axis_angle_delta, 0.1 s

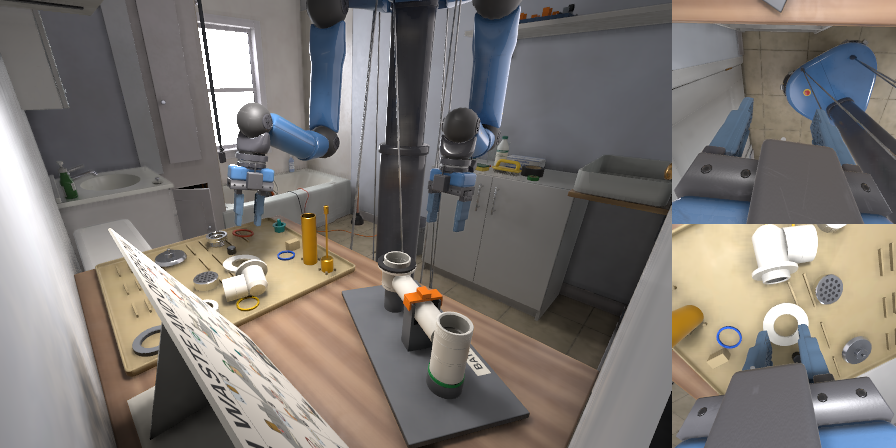R 473 -285 988, 22 -7 -97, 68 -70 20, 34. L 308 155 971, 12 -3 -99, -64 -77 -5, 70. Base. Camera 1064 120 1268, -88 -28 -39, -30 95 -1

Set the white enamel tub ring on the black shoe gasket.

right position: -0.5 -2.3 -4.3; rotation: 0.05 0.96 -0.26 3.8
left position: 0.0 0.0 0.0
base: 0.0 0.0 0.0
